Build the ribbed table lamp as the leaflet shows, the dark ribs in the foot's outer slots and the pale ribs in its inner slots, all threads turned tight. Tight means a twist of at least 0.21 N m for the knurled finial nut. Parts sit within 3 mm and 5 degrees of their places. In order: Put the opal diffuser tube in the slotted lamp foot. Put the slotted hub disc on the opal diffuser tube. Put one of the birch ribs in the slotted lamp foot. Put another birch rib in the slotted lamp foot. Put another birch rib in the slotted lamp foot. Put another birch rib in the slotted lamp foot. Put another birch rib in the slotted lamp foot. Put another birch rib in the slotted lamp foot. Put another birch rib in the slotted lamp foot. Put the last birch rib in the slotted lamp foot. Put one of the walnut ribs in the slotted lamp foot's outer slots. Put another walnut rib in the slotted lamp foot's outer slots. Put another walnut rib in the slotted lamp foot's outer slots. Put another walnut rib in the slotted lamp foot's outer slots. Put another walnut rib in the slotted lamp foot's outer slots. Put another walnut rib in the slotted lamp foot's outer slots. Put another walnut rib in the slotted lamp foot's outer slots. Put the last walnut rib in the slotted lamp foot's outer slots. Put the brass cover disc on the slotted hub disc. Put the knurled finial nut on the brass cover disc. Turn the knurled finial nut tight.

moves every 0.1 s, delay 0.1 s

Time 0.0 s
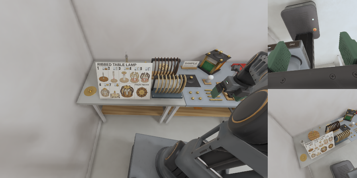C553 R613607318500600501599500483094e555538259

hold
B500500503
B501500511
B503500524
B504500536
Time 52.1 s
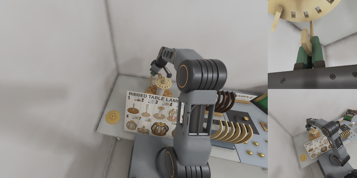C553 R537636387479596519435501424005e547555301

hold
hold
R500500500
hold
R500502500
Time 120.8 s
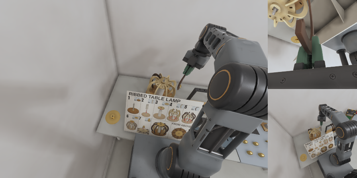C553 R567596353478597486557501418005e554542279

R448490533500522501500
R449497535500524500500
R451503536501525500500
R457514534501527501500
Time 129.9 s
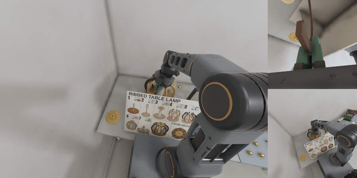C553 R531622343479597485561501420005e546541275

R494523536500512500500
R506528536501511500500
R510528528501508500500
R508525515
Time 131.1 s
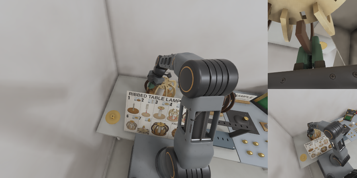C553 R530641360476596489545501411005e545549293

R500510500
R500509500
R500505500
hold
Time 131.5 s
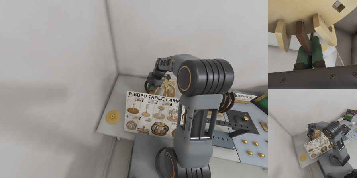C553 R530644360476596489545501411005e545550295

hold
R500502500500501500510
hold
hold
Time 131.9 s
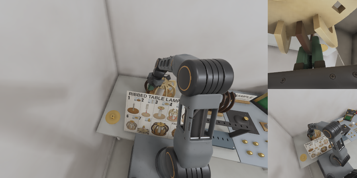C553 R530644360476596489545501410005e545550295

hold
hold
hold
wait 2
R501492500
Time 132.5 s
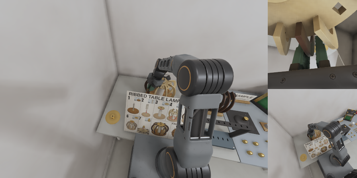C553 R530645360476596489544501410015e545550295

R501484500
R500475500
R501469500
R507466498499498501500
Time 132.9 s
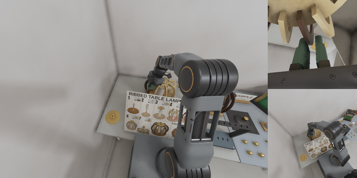C553 R530637360476596489545501410015e546547290

R517467495499496503500
R533472492498493503500
R548479488498489503500
R558487487498486503500
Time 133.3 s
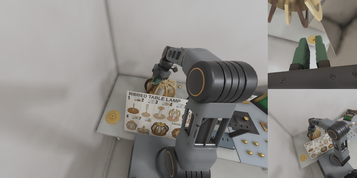C553 R541623357474595486552501414015e550545285

R562492485498484502500
R563497484498483501500
R564499484498483501500
R564500485498483501500
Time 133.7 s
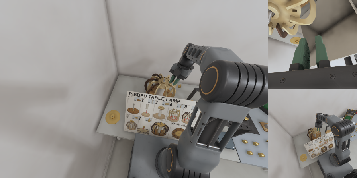C553 R568620351475594478571502429015e559546285

R564501485498483500500
R564502485498483500500
R564503484498482500500
R564505484498482500500
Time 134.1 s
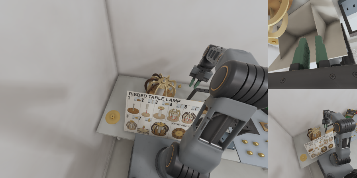C553 R596620344481593470586501449015e568550288

R563508485498482500500
R561513486497483500500
R556519487496485500500
R540527491496489500500
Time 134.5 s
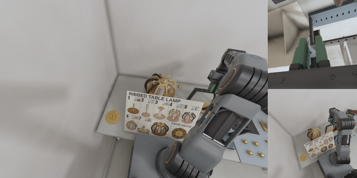C553 R623624337489592462596501473015e580557292

R524533494497493500500
R511535497
R504533500
R500526501
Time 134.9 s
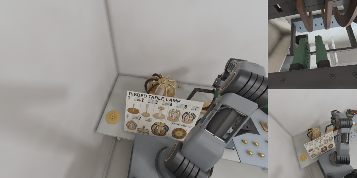C553 R632638335492591458598500481015e585563296

R499517500
R500509500
hold
hold
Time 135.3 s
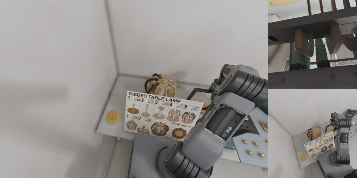C553 R632644335492591458598500481015e586565297

hold
R500499500500500500485
hold
hold
hold
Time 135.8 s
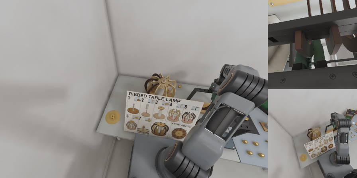C553 R632644335492591458598500481005e586565297

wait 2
R499499500
R499490500
R499480500
R493471500500502500500
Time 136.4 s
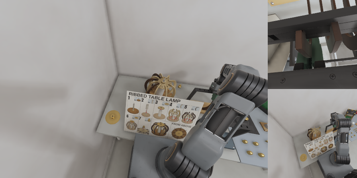C553 R632642335492590458598500481005e586564296

R484467500500504500500
R468469500500507500500
R453474499500511500500
R444480499500514501500
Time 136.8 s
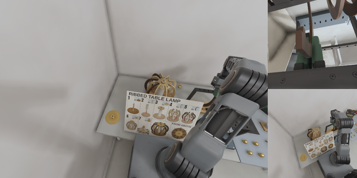C553 R624629335490591459597500475005e580557292

R440485500500515501500
R439489500499516501500
R438491499499516501500
R438491499500517500500
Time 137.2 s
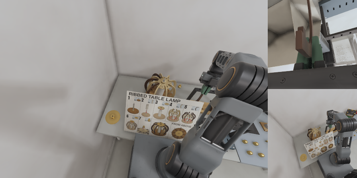C553 R596622335480591463588500452005e565546284

R437492500500518500500
R438493500500516501500
R439495500500510501500
R442500501500500501500
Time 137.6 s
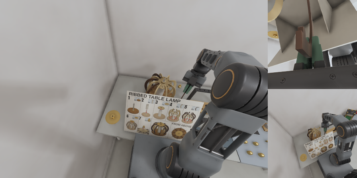C553 R568618335472591469574500433005e555541275

R447507504500490501500
R460517511500483501500
R474526518500479500500
R487534523500478500500
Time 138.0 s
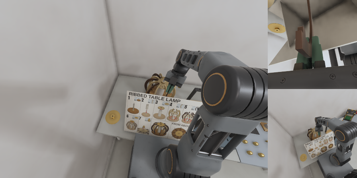C553 R548623338478591464585500447005e550543282

R495536522500481500500
R498530515501488501500
R500521506
R500511501501499500500
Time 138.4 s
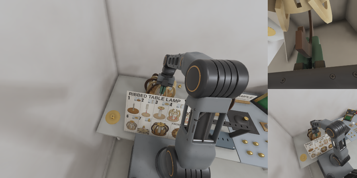C553 R546637345486590460595500468005e549549293

hold
R500500500
hold
hold
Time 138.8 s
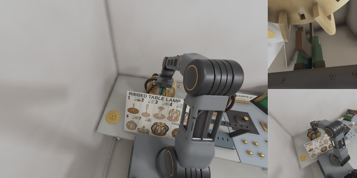C553 R546638346486591460595500469005e549549293

R500504500
R500508499
R500510499
R500510500
